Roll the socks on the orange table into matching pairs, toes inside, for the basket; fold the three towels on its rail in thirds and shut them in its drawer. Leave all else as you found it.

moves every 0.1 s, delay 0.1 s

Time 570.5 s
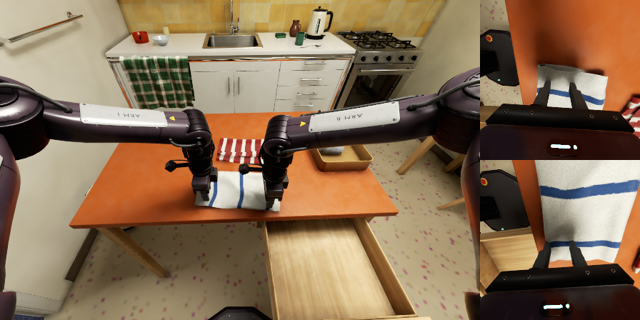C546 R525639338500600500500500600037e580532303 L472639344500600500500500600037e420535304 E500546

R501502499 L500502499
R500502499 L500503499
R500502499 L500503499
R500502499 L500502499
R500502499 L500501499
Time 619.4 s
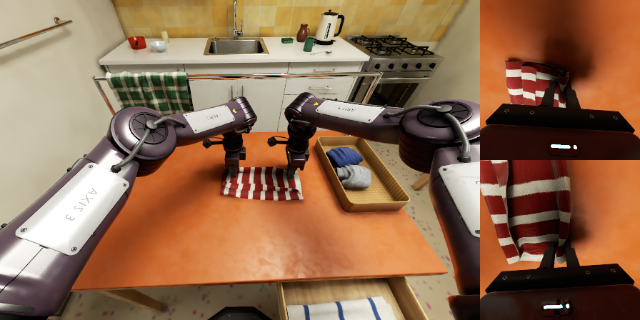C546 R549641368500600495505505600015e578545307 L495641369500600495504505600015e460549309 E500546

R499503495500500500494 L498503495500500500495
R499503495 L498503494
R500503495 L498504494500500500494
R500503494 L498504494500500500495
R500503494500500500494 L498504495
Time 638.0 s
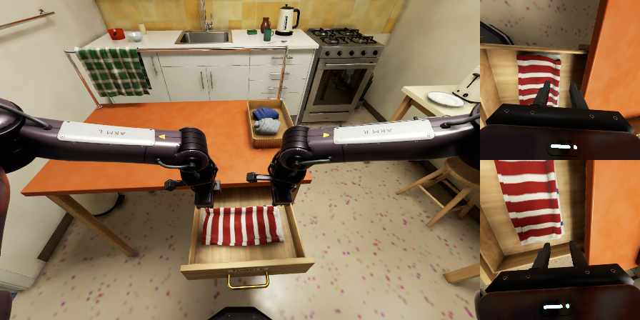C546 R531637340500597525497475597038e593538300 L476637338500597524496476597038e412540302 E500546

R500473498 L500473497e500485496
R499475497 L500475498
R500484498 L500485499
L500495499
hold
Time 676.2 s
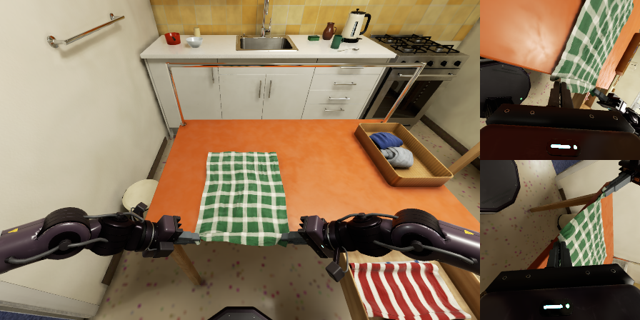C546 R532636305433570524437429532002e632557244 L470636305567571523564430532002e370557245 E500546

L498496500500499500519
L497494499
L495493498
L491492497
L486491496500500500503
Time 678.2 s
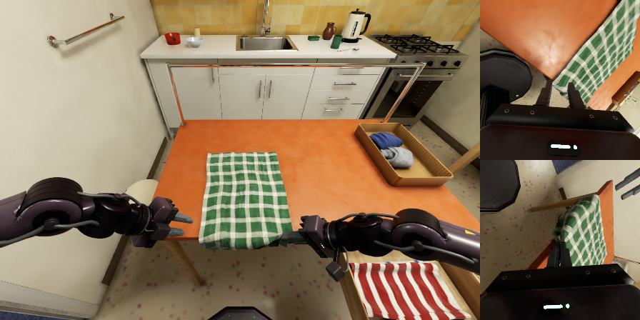C546 R533636305433571524437429532002e632557243 L464627311548583527558447562031e370555247 E500546

L505500509492487506500
L506500509492487506503
L506500509493487506500
L506500508493487506500
L506502507492488506500
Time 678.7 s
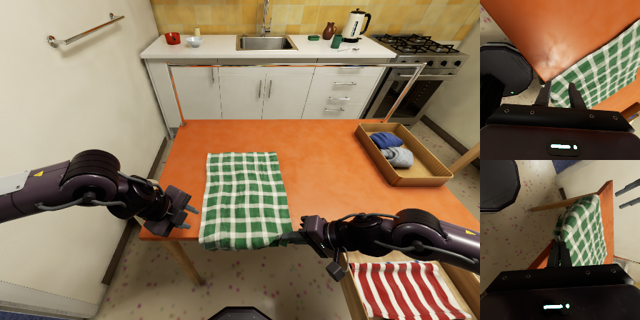C546 R533636305433571524437429532002e632557243 L467628316531592524545463582034e377554268 E500546

L506503508492488506500
L507504508492487506500
L507506508492487506500
L508509507493487506500e529494530
L508510507493488506500e531488528
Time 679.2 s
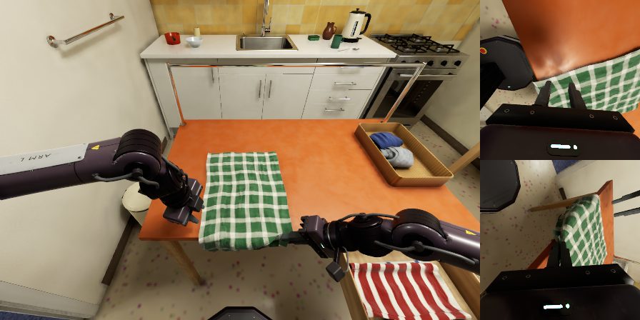C546 R533636305433571524437429532002e632557243 L470631321516598515526481595034e389553286 E500546

L508511508493488506500e530488525
L509512507492487506500e533491524
L509513507492487506500e534492522
L508513507493489506500e531491518
L505508504496493503500
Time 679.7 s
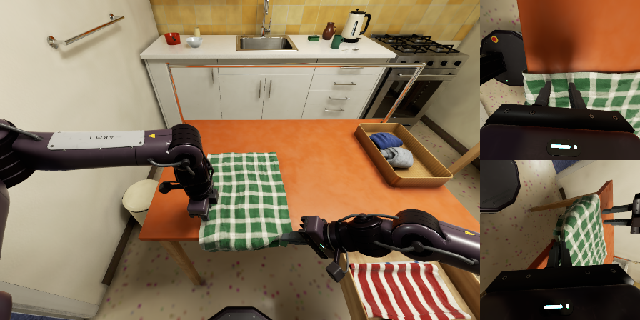C546 R533637305433571524437429532002e631557243 L475638325502600502504497600034e406547300 E500546

hold
hold
hold
hold
hold
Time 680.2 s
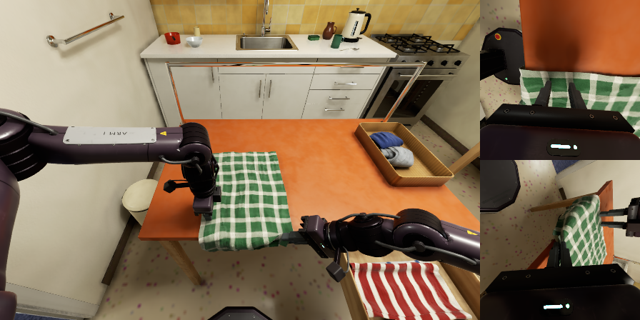C546 R533636305433570524437429532002e632557243 L476638326500600500500500600034e411545303 E500546

hold
hold
L498500499
hold
hold
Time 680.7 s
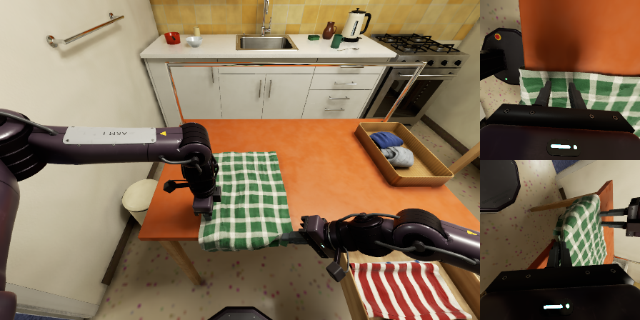C546 R533636305433570524437429532002e632557243 L476639326500600500500500600034e411546302 E500546

hold
L501500497
L503501495e505494502
L503501494e506492502
L503501495500500500500e506494502
L501501496
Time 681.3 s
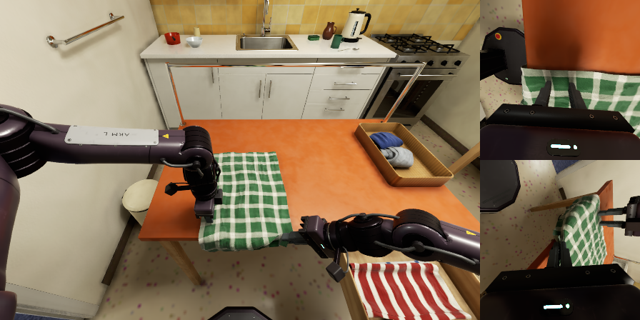C546 R533636305433570524437429532002e631557243 L477640325500600500500500600034e412544303 E500546

hold
hold
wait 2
L500500499
L499501499
L499503499
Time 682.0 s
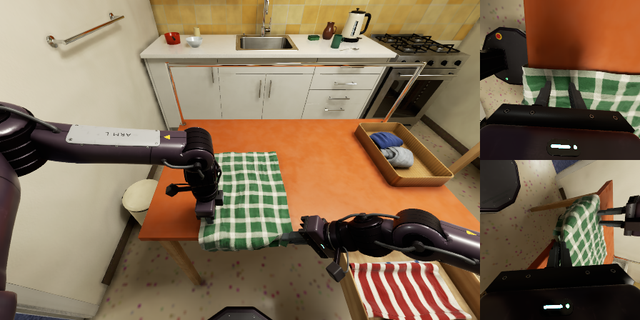C546 R533636305433570524437429532002e631557243 L478640324500600500500500600034e413543303 E500546

L499503499
L499502499
L499502499
L499503499
L499502499
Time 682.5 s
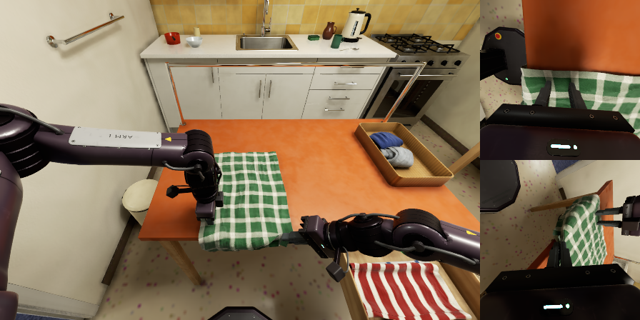C546 R533636305433570524437429532002e631557243 L478642324500600500500500600034e413544303 E500546

L499502499
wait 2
R499499500500500500510
R499498500500500500518 L499503499
R499497499
R500496499500500499518 L499502499
R502495499
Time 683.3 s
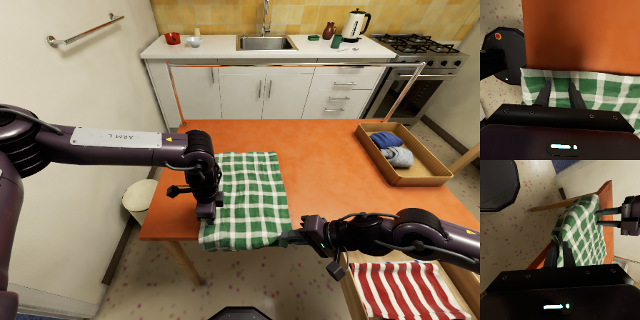C546 R533636305433570524437429532017e631557243 L478642324500600500500500600034e413544304 E500546

R504494498
R509493497
R513491496500500500503 L499501499
R516489495
R517488495
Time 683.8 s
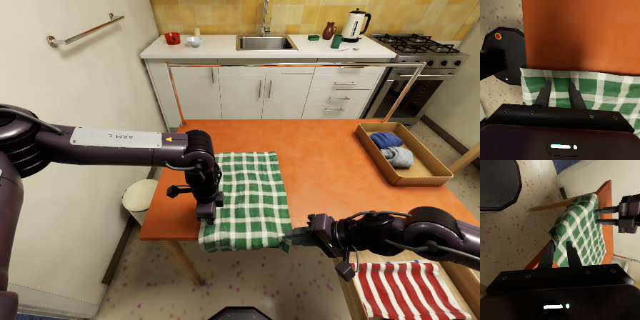C546 R537632304434571524437430533024e632554238 L478642324500600500500500600034e413544304 E500546

R511492497 L499502499
hold
hold
hold
hold
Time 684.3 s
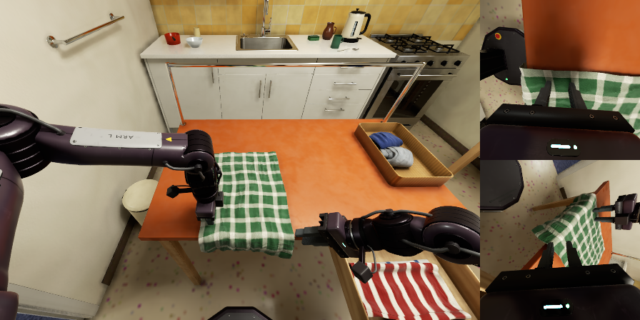C546 R542629303434571524437430533024e632551232 L478642325500600500500500600034e413544304 E500546

hold
hold
R498500499
hold
hold
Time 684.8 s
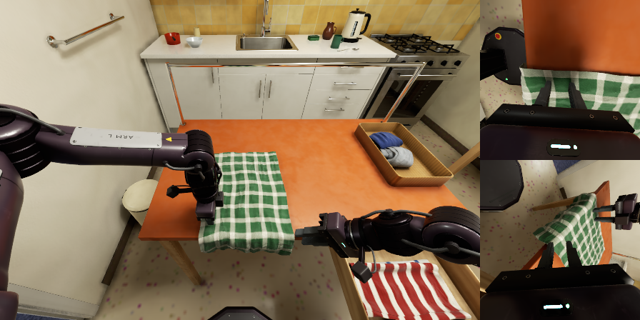C546 R542629303434571524437430533024e632551232 L478642324500600500500500600034e413544304 E500546

hold
R499497504497505498500
R499494508494511496503
R498495510493513494500
R497496510493513494505
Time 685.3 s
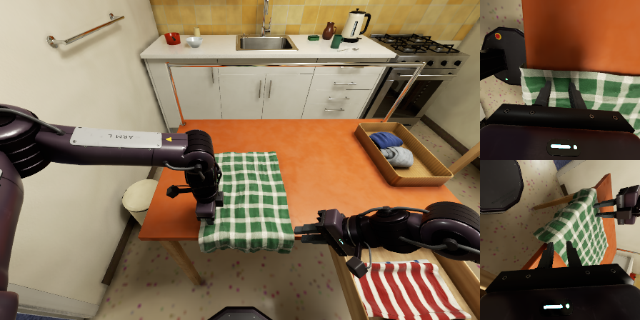C546 R541628305438574526438433541024e632552234 L478642324500600500500500600034e413544304 E500546

R497498510492513494500
R497498510492512494504
R497499510492512494500
R496499509492513494500e494506535
R496500509492513494500e490504538
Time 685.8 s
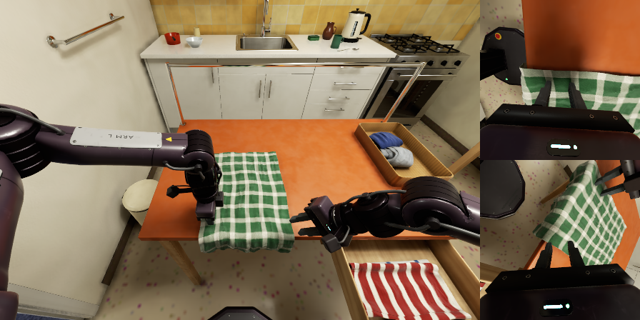C546 R540627311453584527444448564031e631556247 L478642324500600500500500600034e413544304 E500546

R496500509492513493503e489503540
R496500508492513493500
R495500508492513494500
R495501509493513494500 L499501499
R495502508493513494500
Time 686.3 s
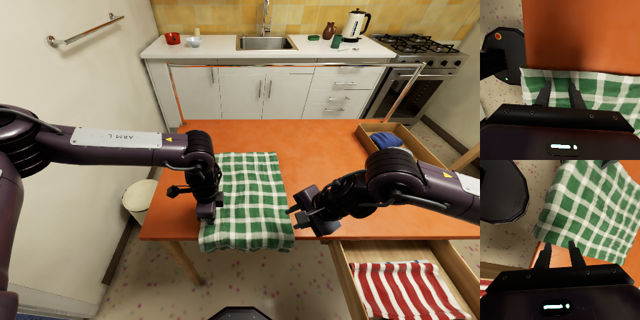C546 R539628316470593523457465584034e625558267 L478642324500600500500500600034e413544303 E500546

R494504508492512494500e478495535
R493507507492512494500e476491534 L499502499
R493508507492513494500e476490531
R493510507492513494500e475489529
R493511508492512494500e473490528
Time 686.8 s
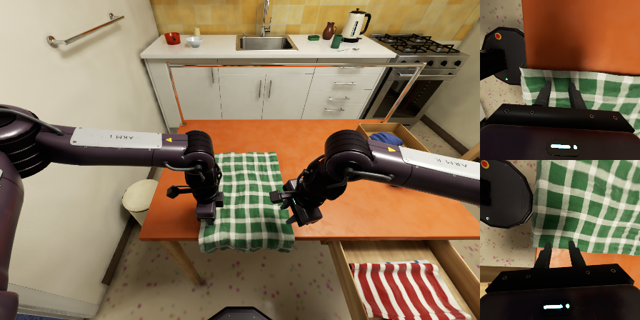C546 R536631321485598514476483596034e613555285 L478642324500600500500500600034e413545303 E500546

R493512508493512494500e472491525 Le502501501
R492513507493513494500e471491523
R492513506493512494500e471492521
R495508504496507497500e481495512
R498501501499502499500e493500504 L499501499
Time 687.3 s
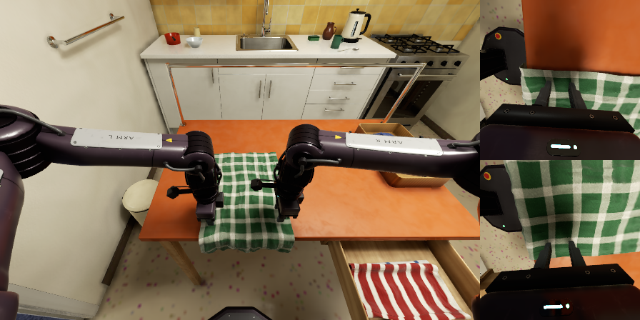C546 R532638325499600502499498600034e598550298 L478642324500600500500500600034e413545303 E500546

Re498500501
hold
L500502499
R500500499
hold
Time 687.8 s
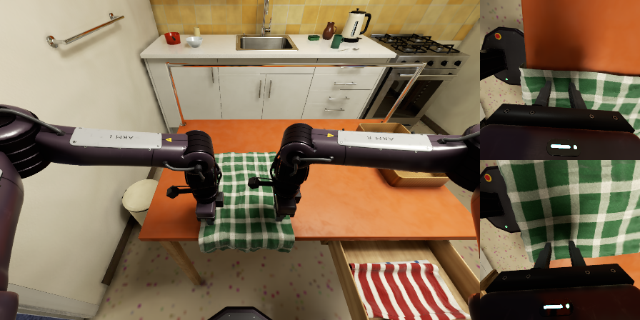C546 R531639325500600501500499600034e597549299 L478642324500600500500500600034e413545303 E500546

R501500500
R502500500
hold
R500500499
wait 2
R500500499
R500501499 L500503499
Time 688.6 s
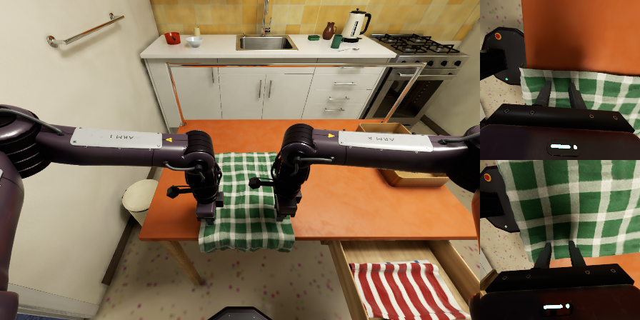C546 R532639326500600501500499600034e597549299 L478642324500600500500500600034e413545303 E500546

R500503499
R500503499
R500503499
R500503500
R500502500 L500502499
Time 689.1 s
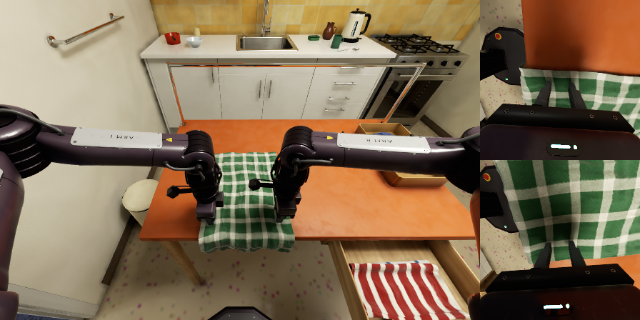C546 R532641326500600501500499600034e597550299 L478642324500600500500500600034e414545303 E500546

R500502499
R500502499
R500502499
R500502499500500500496 L500503499500500500495
R500503499
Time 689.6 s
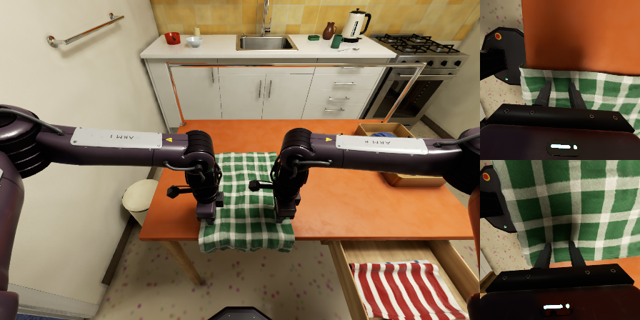C546 R532642326500600501500499600034e597551299 L478642324500600500500500600034e414545303 E500546

R500503500500500500495
hold
hold
hold
R500502499500500500497 L499503499500500500496
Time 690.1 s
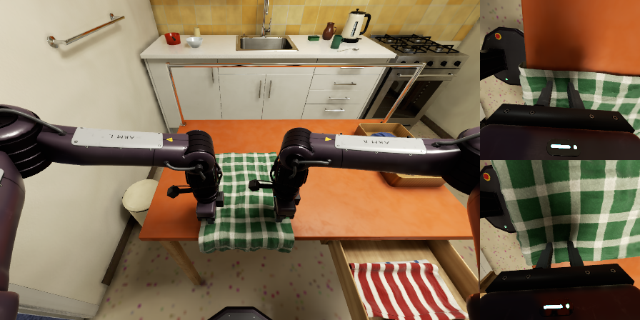C546 R532642326500600500500500600029e596551300 L478642325500600500500500600029e414545304 E500546

R500502499500500500496
hold
R500503499
R500503499500501500497 L499502499500500500496
hold
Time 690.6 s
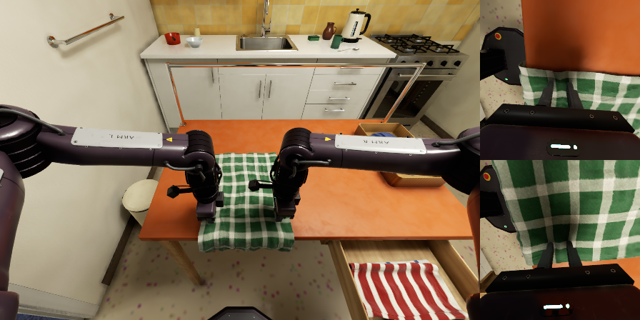C546 R532642326500600500500500600023e596551300 L478642325500600500500500600022e414545304 E500546

R500502499 L499503499
hold
R500502499501500500495 L499503498500500500496
R500503499
R500503500500500500500
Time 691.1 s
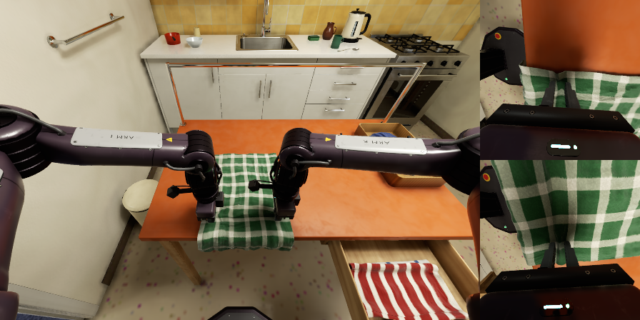C546 R532642326500600501501499600018e596551299 L478642324500600500500500600018e413545303 E500546

R500502500
R500502499500500500497 L499503499500500500495
hold
hold
R501503499
R501503499500500500496 L499503499500500500497
